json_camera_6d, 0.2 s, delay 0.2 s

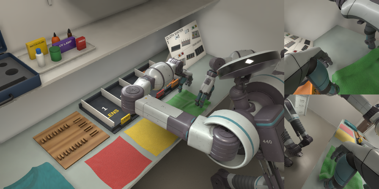R 400 43 1699, -2 78 63, -67 46 -59, 76, tips 21 9 153, 30 106 155, 5 106 155. L 290 -54 1815, -1 77 64, -67 47 -58, 76, tips 21 -10 153, 30 -106 155, 6 -106 154. Base. Camera 1131, 2 -78 -63
{"right": {"position": [0.400, 0.043, 1.699], "rotation": [0.746, 0.433, -0.506, -0.665, 0.460, -0.588], "gripper": 0.076, "thumb": [0.021, 0.009, 0.153], "index": [0.030, 0.106, 0.155], "middle": [0.005, 0.106, 0.155]}, "left": {"position": [0.290, -0.054, 1.815], "rotation": [0.747, 0.432, -0.506, -0.665, 0.473, -0.578], "gripper": 0.076, "thumb": [0.021, -0.010, 0.153], "index": [0.030, -0.106, 0.155], "middle": [0.006, -0.106, 0.154]}, "base": [0.000, 0.000, 0.000]}

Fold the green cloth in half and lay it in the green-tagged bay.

{"right": {"position": [0.401, 0.031, 1.689], "rotation": [0.746, 0.432, -0.506, -0.665, 0.460, -0.588], "gripper": 0.077, "thumb": [0.021, 0.009, 0.153], "index": [0.030, 0.107, 0.155], "middle": [0.005, 0.106, 0.155]}, "left": {"position": [0.292, -0.067, 1.805], "rotation": [0.747, 0.432, -0.506, -0.665, 0.473, -0.578], "gripper": 0.076, "thumb": [0.021, -0.009, 0.153], "index": [0.030, -0.106, 0.154], "middle": [0.006, -0.106, 0.154]}, "base": [0.000, 0.000, 0.000]}
